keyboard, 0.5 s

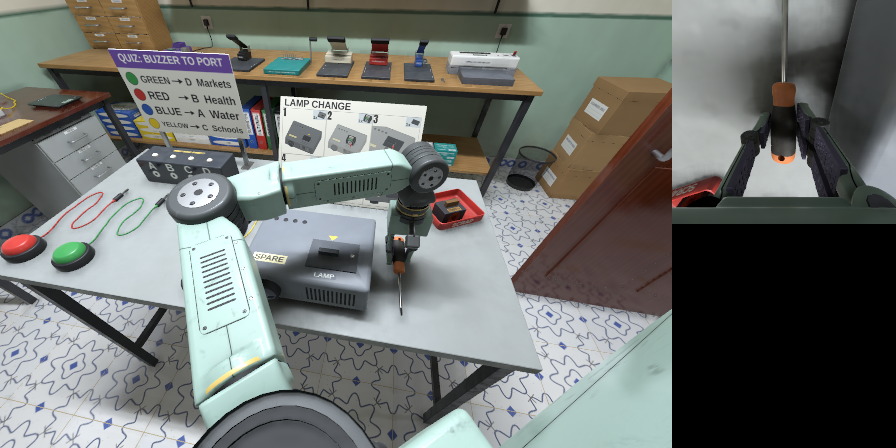R 153 500 398, 0 100 0, -99 0 11, 32. Base. Head -27 45. Camera 542, 0 71 71, 100 0 0

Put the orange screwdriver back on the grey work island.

> f15 z15
